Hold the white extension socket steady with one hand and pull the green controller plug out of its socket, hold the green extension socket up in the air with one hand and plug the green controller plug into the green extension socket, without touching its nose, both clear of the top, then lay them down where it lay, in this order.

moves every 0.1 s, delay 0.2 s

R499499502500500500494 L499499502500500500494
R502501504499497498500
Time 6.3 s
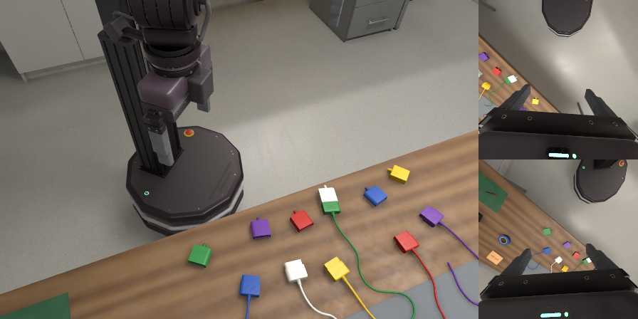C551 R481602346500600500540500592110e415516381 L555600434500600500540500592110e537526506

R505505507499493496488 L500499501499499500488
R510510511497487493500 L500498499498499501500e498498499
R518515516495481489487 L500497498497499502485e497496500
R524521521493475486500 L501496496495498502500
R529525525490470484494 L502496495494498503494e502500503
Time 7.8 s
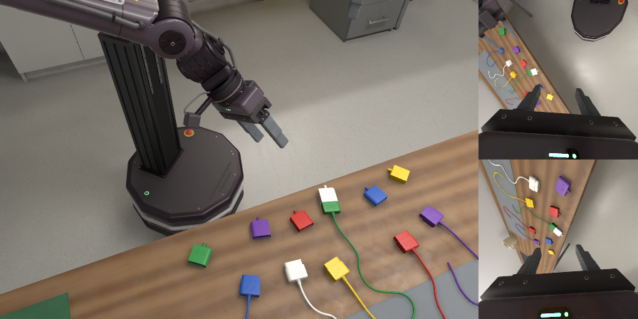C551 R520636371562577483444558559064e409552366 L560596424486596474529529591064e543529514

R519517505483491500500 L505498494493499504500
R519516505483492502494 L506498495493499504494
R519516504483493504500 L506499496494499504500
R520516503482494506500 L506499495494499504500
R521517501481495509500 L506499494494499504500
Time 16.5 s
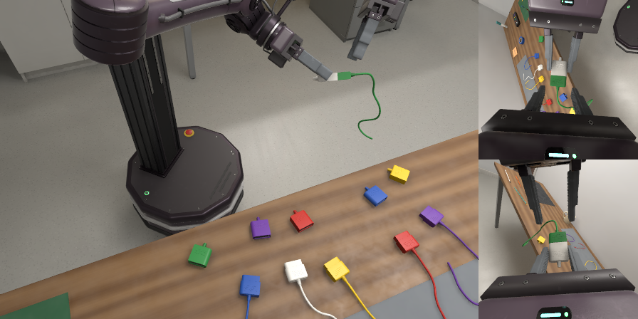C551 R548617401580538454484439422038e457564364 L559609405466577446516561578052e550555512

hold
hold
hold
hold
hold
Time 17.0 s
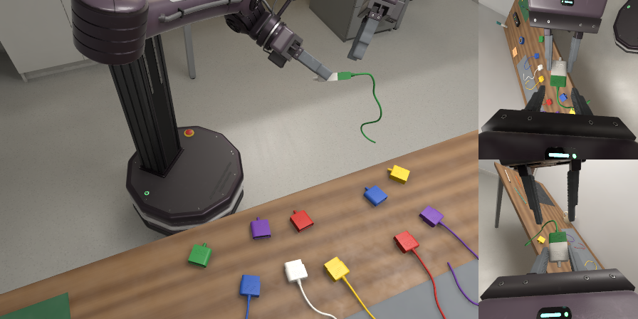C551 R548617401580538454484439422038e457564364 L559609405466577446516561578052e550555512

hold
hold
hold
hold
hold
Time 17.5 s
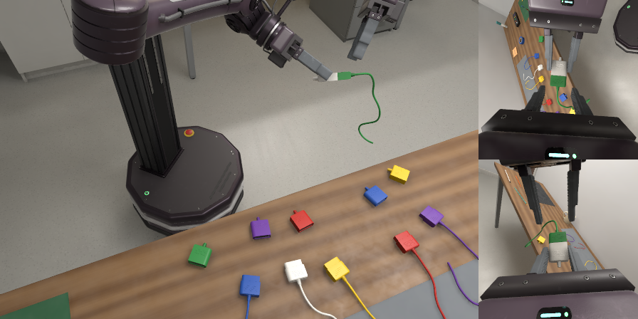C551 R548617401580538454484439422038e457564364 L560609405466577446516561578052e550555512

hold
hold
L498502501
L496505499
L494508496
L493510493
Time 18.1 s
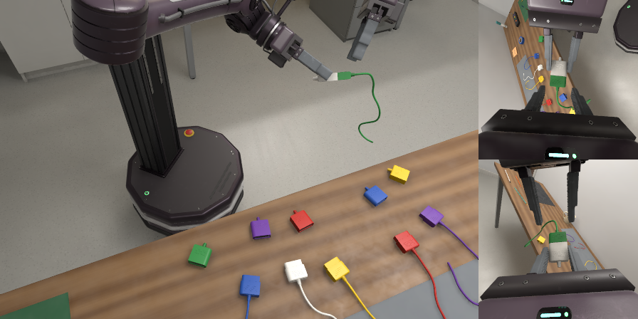C551 R548617401580538454484439422038e457564364 L559610405466577446516561578052e550555511

L493512492500500499500
L492512493
L493509496
L496505498
L498502500
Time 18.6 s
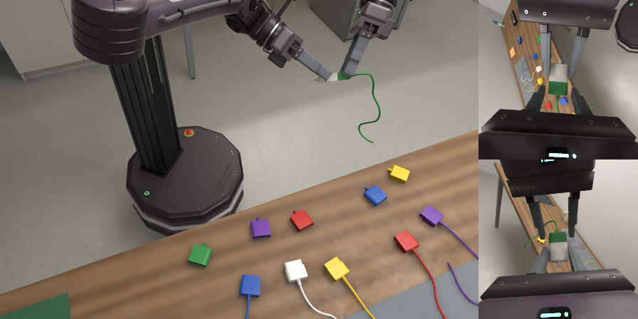C551 R548617401580538454484439422038e457564364 L555617400466577447516561578052e549559508

hold
hold
L499499502500501500460
L499499502500501500460
L498499501500500500460
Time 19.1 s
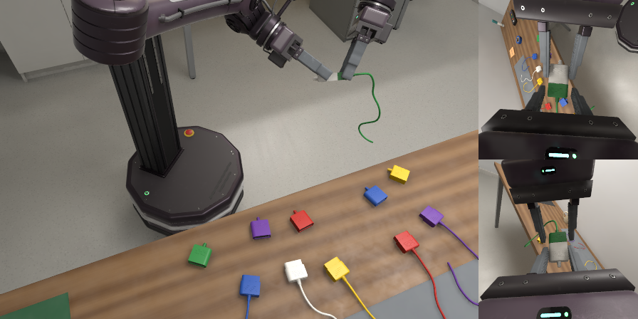C551 R548617401580538454484439422038e457564364 L555618400466577447516561578052e548559507

hold
L499499502500500500461
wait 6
L501499502
L503498502
L508498502
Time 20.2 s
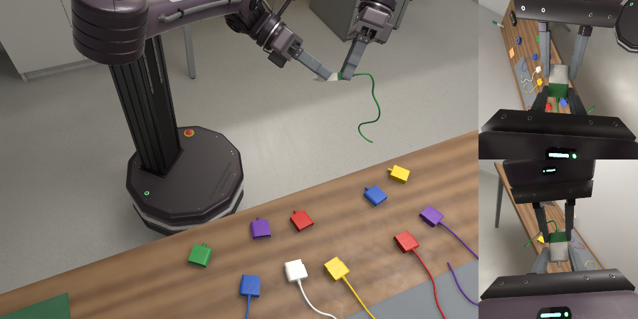C551 R548617401580538454484439422038e457564364 L555617399465577447516561578038e548559506

L512497502
L516497502
L518496502
L517496502
L506497502
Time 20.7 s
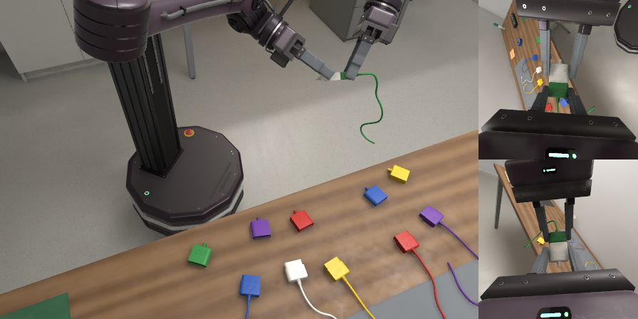C551 R549617401581537454484439422038e458563364 L557617399463577448517561578038e546558503

L501498502
hold
hold
hold
hold
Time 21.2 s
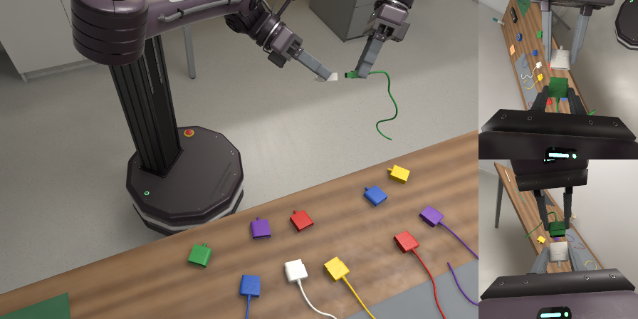C551 R548617401580538454484439422038e457564364 L563616399466577447516561578038e545557501

L497500503
hold
hold
hold
L499499502
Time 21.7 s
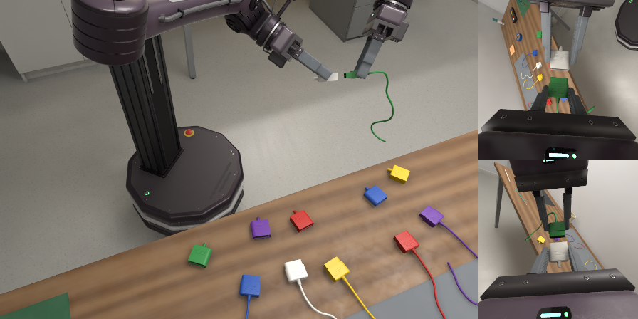C551 R548617401580538454484439422038e457564364 L562616399466578447517561578038e545557502

R500499501 L500495505
R500500500501501500500 L503488510
R500504498504504500500 L508479516
R501512493508509500500 L511472521
R502516488511513499500 L511471523
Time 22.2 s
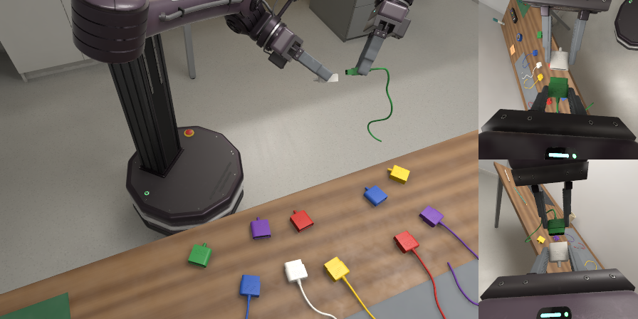C551 R548618400580539454483440421038e456566363 L564613401466578447516561578038e547554505

R502519485512516499500 L507477518
R502521484513518498500 L505482513
R501524482513520498500 L504486511
R503530475516526496500 L502491508
R504540468519535494500 L500497505
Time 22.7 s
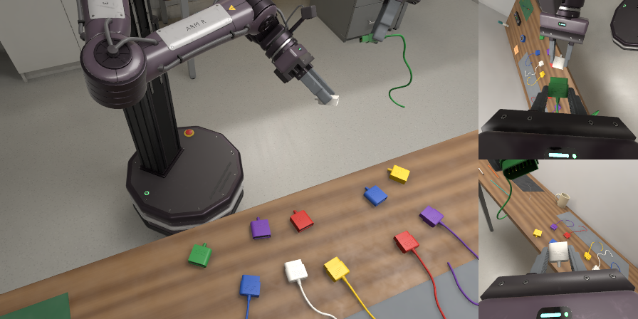C551 R550629392565549443459459418038e451595370 L570600410466577447517561578038e548548510

R505544464518540492500 L499499503
R504545465515540491500
R504541468511537491500
R504536472507533492500
R504531479504526493500
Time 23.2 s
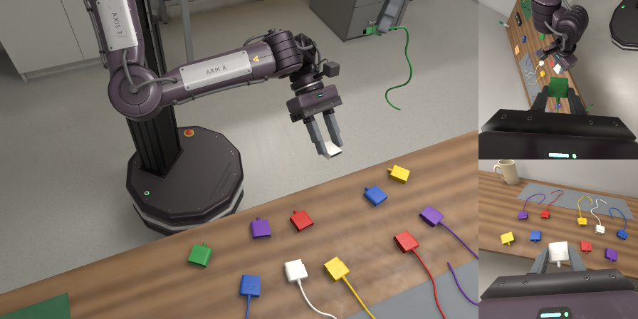C551 R551650375531563429414487451038e454611381 L570599411466577447516561578038e548547510

R503528487502518494500
R502523493501509497500
R500518498500503499500
R500512500
R500508501500500499514
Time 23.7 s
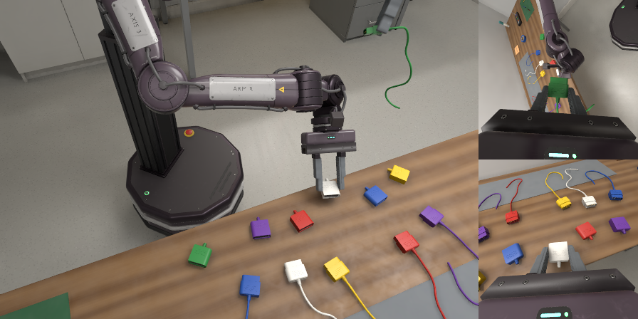C551 R553669364506567426400499491038e464613388 L570599411466578447516561578038e548547510

R500504502
hold
hold
hold
hold
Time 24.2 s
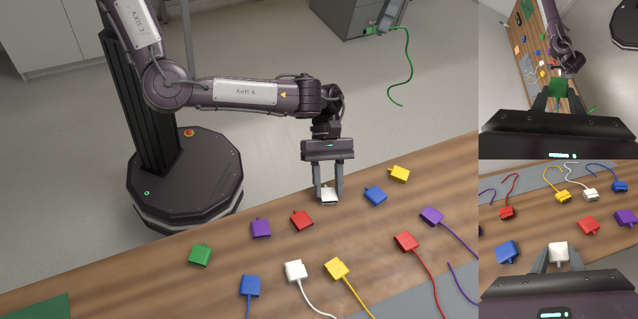C551 R553673364506567426400500492042e465612388 L570599411466577447516561578038e548547510

hold
hold
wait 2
R499499500
hold
hold
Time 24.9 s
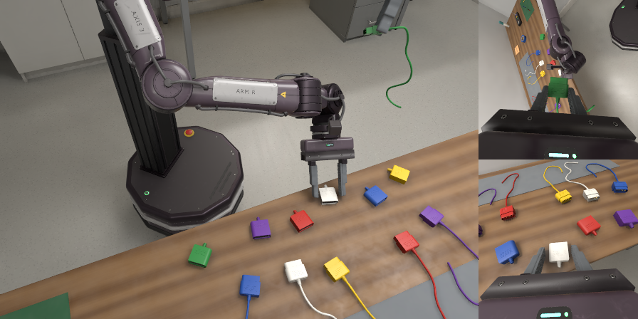C551 R553673364506567426400500492052e465612388 L570599411466577447516561578038e548547510

hold
R498493504
R498486506
R496480507 L498499502
R492477506499501500500 L498500501
R485480500499502500500 L497501498498500500500
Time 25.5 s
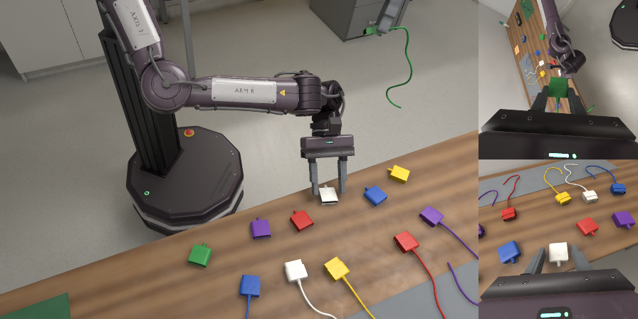C551 R553671365506567426400500491052e464613388 L570599411465577447516561578038e548547510

R477488493498504501500 L495503495497501500500
R468495485498505501500 L494505492496502500500
R461498480497506500500 L493505489495503499500
R454500475497508500500 L493506487494503499500
R449500473497509501500 L492508485494503499500
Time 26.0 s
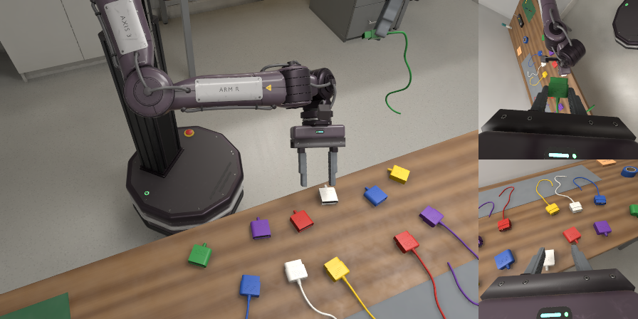C551 R541663361501565424400499498052e452616385 L569600408464575444518564574038e548550509

R445499471496509501500 L492509483493503499500
R444499470495509501500 L491508482492503499500e496510492
R444500470495508501500 L491508483492503499500
R446500472496508501500 L492508484492503499500
R450499474496508500500 L493508484493503499500
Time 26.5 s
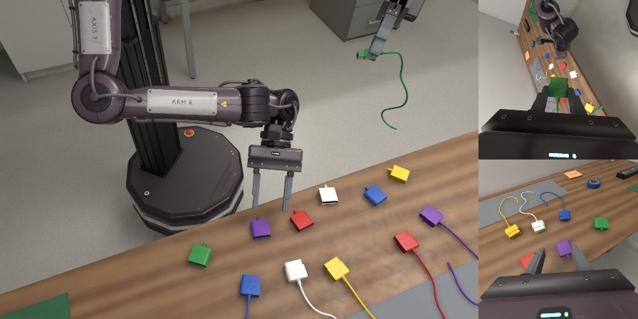C551 R515663347490561421401499512052e434614380 L565605398462569438523572566038e547555506

R455499477496507500500 L493507485494503499500
R462499480496506501500 L494505488494502499500
R469499484497505501500 L495504492495501499500
R479499490498504500500 L496503496497501499500
R487499495 L497501498498501500500
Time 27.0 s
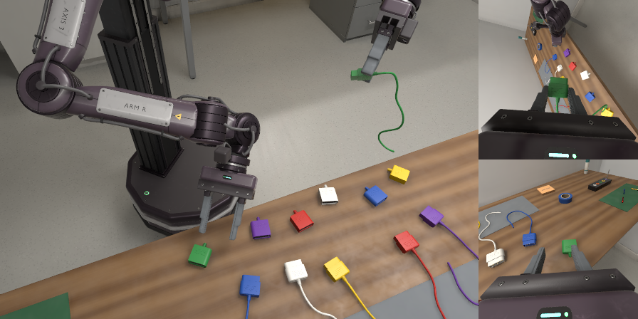C551 R487664332478554419403500526052e414604377 L561609388459561432528579554038e545561501

R493498498
hold
hold
hold
hold
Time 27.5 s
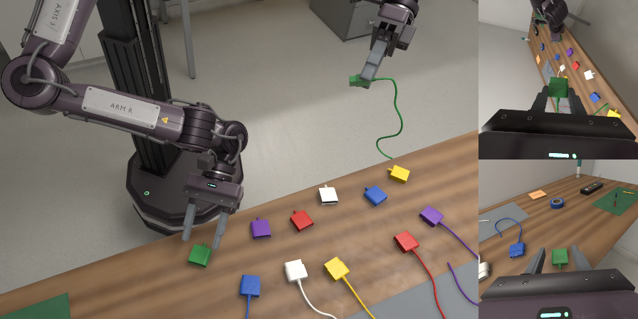C551 R482664329476553419404500528052e412603377 L561610387459559431529581552038e545562500

hold
R499502501
R499505500
R499509499
R499513498
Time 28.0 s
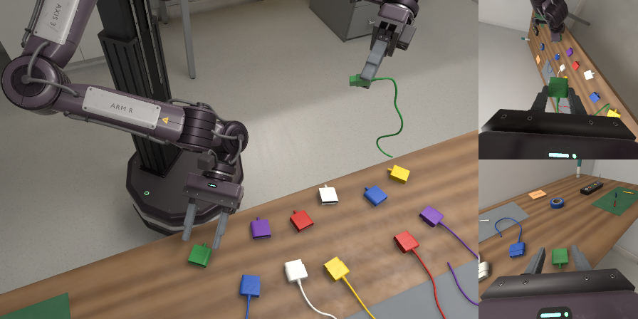C551 R482664329476553419404500529052e412603377 L561610387459559431529580552038e545562500

R499514498
R499513498499500500500
R499510498
R499506499
R498503501
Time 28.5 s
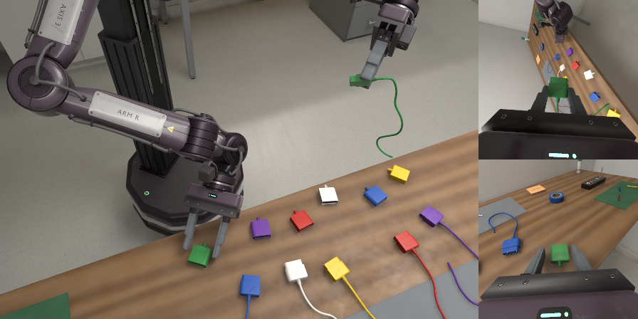C551 R482671328476553419404500529052e415602375 L561610387459559431529580552038e545562500

L498499502
hold
R500499501500500500460
R500499501500500500460
R500498501500500500460
hold
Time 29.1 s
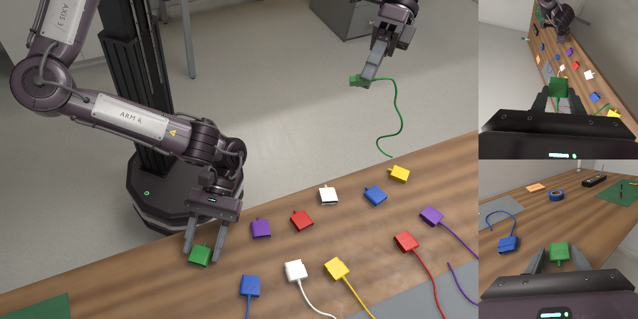C551 R482674327476553418404500529052e416602375 L561610387459559431529580552038e545562500

R499499502500500500460
R499499502500500500490
R499499502500500500490
R499499501500500500490
hold
hold
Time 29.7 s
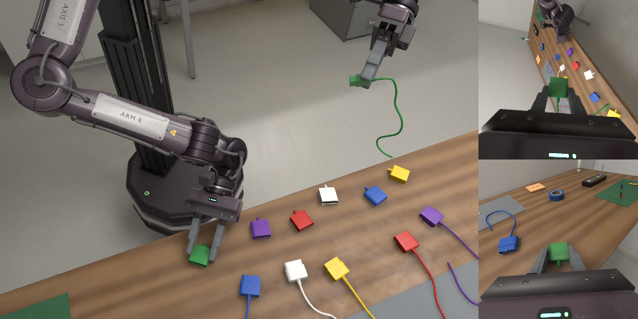C551 R482673327476553419404500529038e416602375 L561610387459559431529580552038e545562500

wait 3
R499492501
R500484502
R503475506500496501500
R507470511500492503500
R512471517499488504500
R517475523498484505500
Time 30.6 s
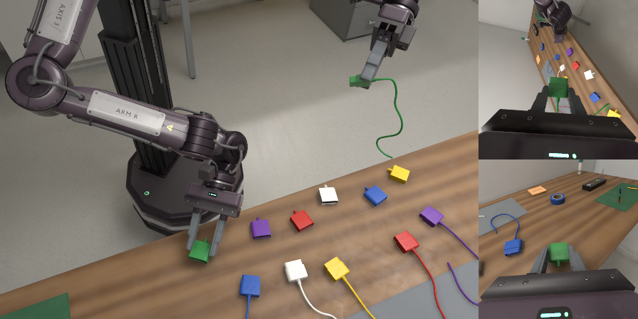C551 R483668328477553418403499526038e414601375 L561610387459559431529580552038e545562500

R523475528497479507500
R527474532496475509500
R529473536494473510500
R529472538493472510500
R530471538490472510500
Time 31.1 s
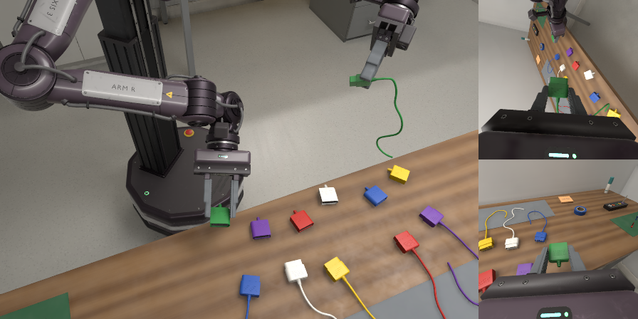C551 R495652343505547412402485487038e416590368 L561610387459559431529580552038e545562500

R531470539488473510500
R533469541486472511500
R535468544483471511500e535503498
R536466544481472509500e539496497
R534468543480474508500e540490498
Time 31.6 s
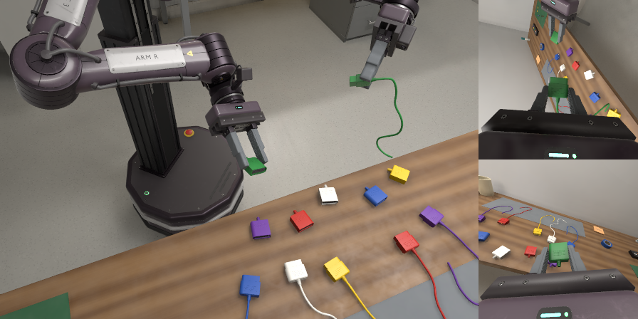C551 R511638362540535415423462448038e428587365 L561610387459559431529580552038e545562500

R530471540480477507500e538488500 L498499503
R527474536481480506500e536487501 L497500503
R523477531483484504500e533486502 L492501503
R518481525485487502500e529485503 L485503503
R513486519489491501500e524485503 L480504504
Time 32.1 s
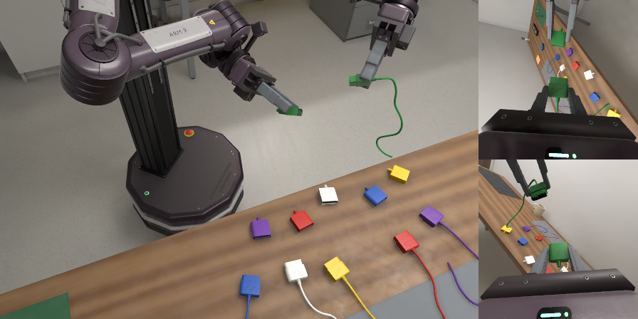C551 R529622384573516433460431440038e448582364 L561610387459559431529580552038e545562500

R508491512494494501500e516489503 L478504505
R504495507497497501500e509494502 L480503505
Re505498501 L485502504
R499499502 L491501503
L496500502
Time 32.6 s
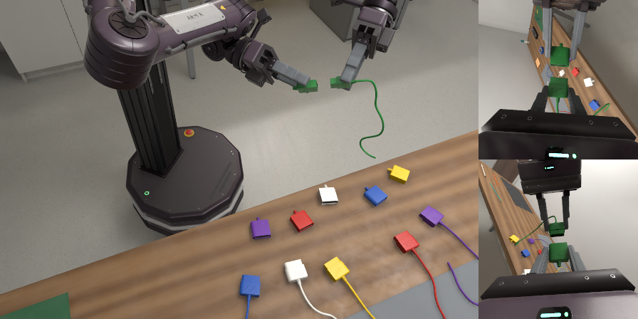C551 R536615392582507444471420448038e457576365 L551612388459559431529580552038e548567507

hold
hold
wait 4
R499499502499500500500
L499499501
hold
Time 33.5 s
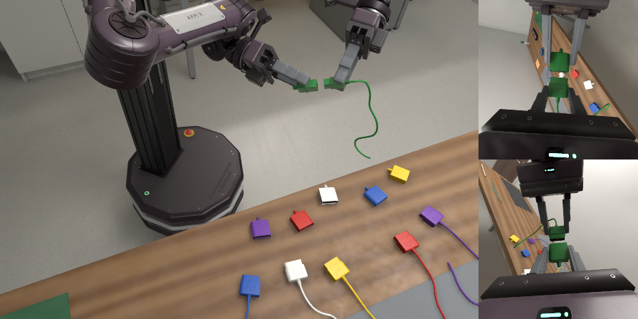C551 R536615392582507444471420448038e457576365 L549613388459559431529580552038e549568508

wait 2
L498499502
L496500502
L493501502
L492501502
L492501502
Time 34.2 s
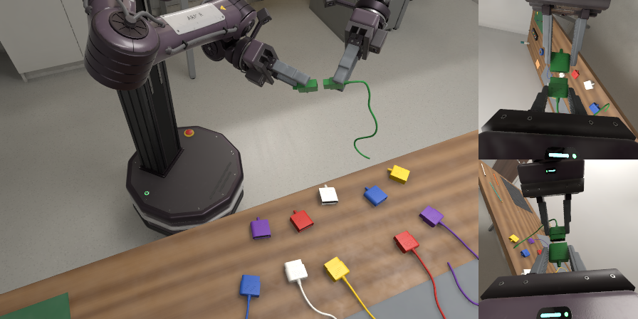C551 R536615392582507443471419448038e457576365 L548613388459559431529580552038e549568509

L492501502501501501500
L491501503
L490501503
L487502503500502501500
L485502503
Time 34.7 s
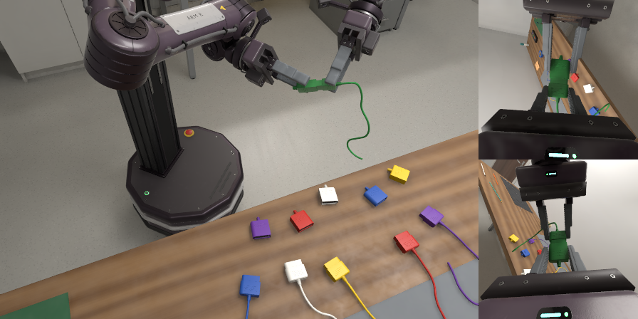C551 R536615392582507443471419448038e457576365 L545614389458560432529580552038e549569509

L484502502501503501500
L483502502501503502500
L483503502
L483503503501503502500
L485502503
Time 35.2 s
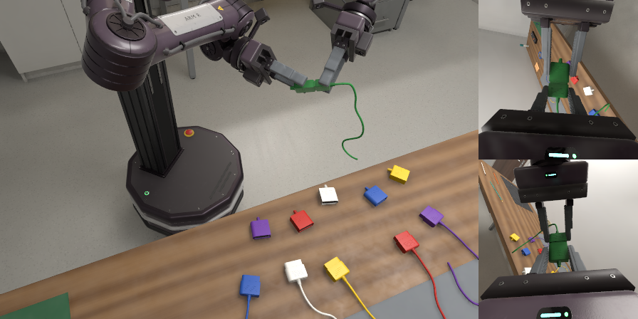C551 R535616392582508443472420448038e456576365 L543615389458560432529580552038e549571510

hold
hold
L487501501
L491500501
L494499501500502501500e499495495
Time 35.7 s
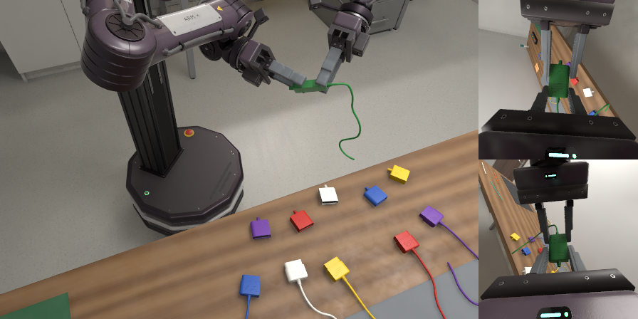C551 R534616392582508443472420448038e456576365 L541615389458560432529580552038e550571511

L499498501500500500500
L502497501500500500500
L504497501500499500500
L504498500
L503498501
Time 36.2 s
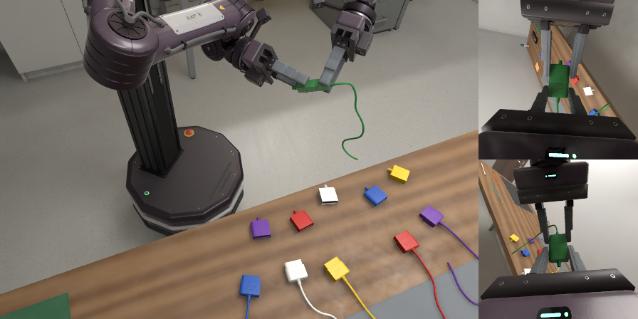C551 R536615392582508443471419448038e457576365 L543615389458559431529580552038e550570510

L502498501500499499500
hold
hold
L502499501500499500520
hold
hold
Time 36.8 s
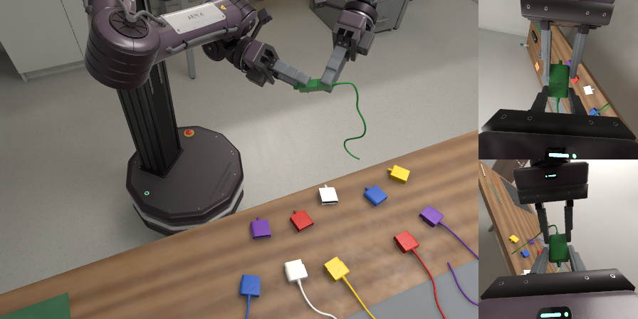C551 R536615392582507444471420448038e458576365 L544614389458560431529580552038e549569510

hold
hold
L499499502
L499498503
L502495507
L506489514
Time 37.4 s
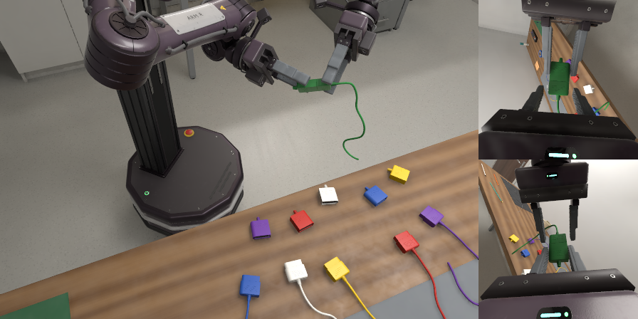C551 R536615392582507444471419448038e457576365 L544614389459560431529580552058e550569510

L512482523
R499499501500501499500e504494501 L515477530
R495498495502503500500e499489498 L515477532
R490498487503506500500e491488496 L513480531500500500512
R483499477505511500500e481488493 L512481528
